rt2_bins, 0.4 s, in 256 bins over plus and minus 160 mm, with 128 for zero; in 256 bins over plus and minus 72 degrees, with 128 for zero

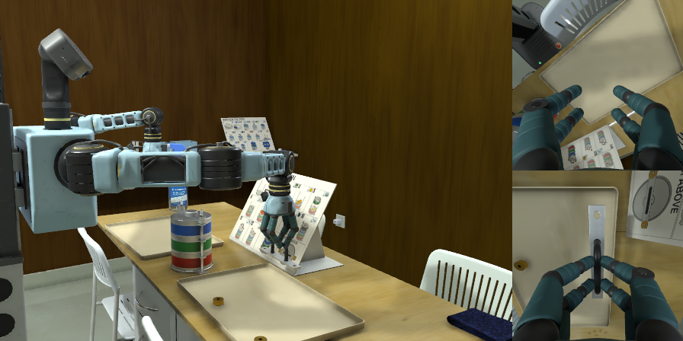R 570 -237 128, 1 0 -100, 100 -6 1, 4, tips 19 -10 130, 19 10 130, -19 10 131, -19 -10 131. L 421 327 230, 0 1 -100, 60 80 0, 41, tips 18 28 131, 19 -29 131, -19 -28 131, -19 28 131. Base. Camera -167 -1255 524, 54 83 -16, 84 -54 1

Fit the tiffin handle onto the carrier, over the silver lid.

0 99 182 165 128 127 129 255 128 128 128 128 128 128 128 128 128 128 128 128 128 128 128 128 128 128 162 128 128 128 128 128 128 128 128 128 128 128 128 128 128 128
